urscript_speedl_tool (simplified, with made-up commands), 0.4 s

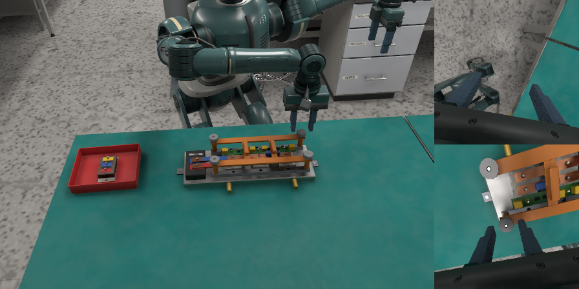R 208 672 812, 1 100 0, -100 1 -1, 38. L 484 574 1095, -3 100 -1, 11 -1 -99, 80. Base. Camera 780, -3 67 74, 100 4 0

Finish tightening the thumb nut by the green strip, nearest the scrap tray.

right: speedl(in_tool([0.004, 0.140, -0.065, 0.01, -0.01, -1.44]), a=5)
right: rq_move(167)
left: speedl(in_tool([0.000, 0.000, 0.000, 0.00, 0.00, 0.00]), a=5)
left: rq_move(69)
set_base([0.000, 0.000, 0.000])
